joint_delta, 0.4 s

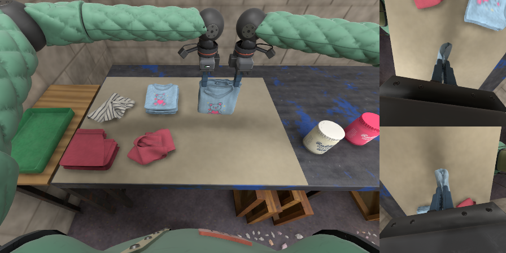R joints 90 50 -90 117 90 -90 -22, 687 -189 1104, 0 -1 -100, -100 1 0, 4. L joints 94 24 -94 108 92 -86 -7, 687 -60 1105, 0 0 -100, 100 -1 0, 6. Torso joints 769. Base. Head 0 52. Camera 141 -2 1521, 61 0 -79, 0 -100 0

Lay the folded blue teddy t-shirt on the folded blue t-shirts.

R500499500500500500499496 L500500500500500500500501 B502519500
